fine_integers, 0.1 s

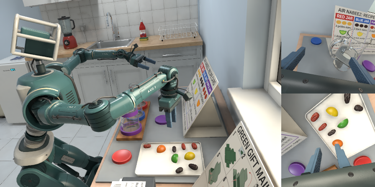R 528 -342 143, 0 0 -100, -69 -72 0, 34. L 619 253 216, 74 -56 -36, -60 -80 0, 110. Base. Camera 265 -1125 637, 17 90 -39, 96 -24 -12
52807,-34184,14298,-29171,11654,74,3369,61908,25299,21646,22079,-7372,15156,10971,0,0,0

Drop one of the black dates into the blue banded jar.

53483,-39100,11898,-28956,12158,-62,3369,61917,25291,21640,22083,-7373,15156,10971,-21,-2,0
